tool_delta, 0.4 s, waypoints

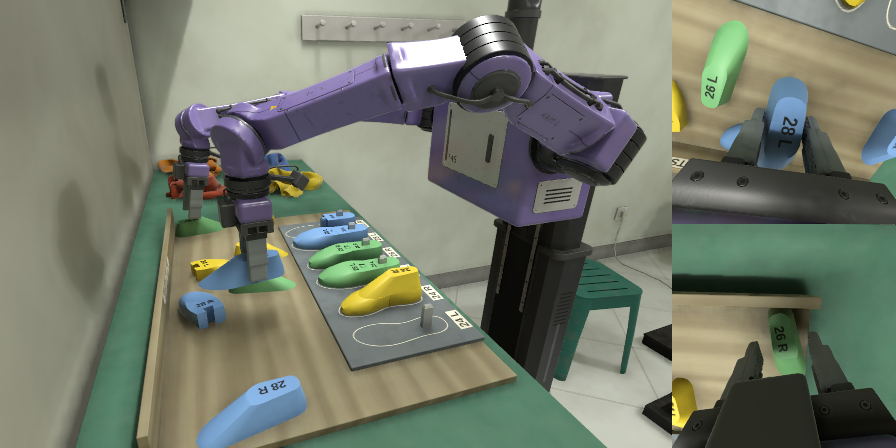R -354 356 946, -15 98 -8, -50 0 86, 54. L -131 319 587, 0 100 -2, 40 -1 -92, 44. Base. Camera 1249, 0 38 92, 100 -1 0

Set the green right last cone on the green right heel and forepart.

R500501500500500500500 L642389499501501506490 B500500500
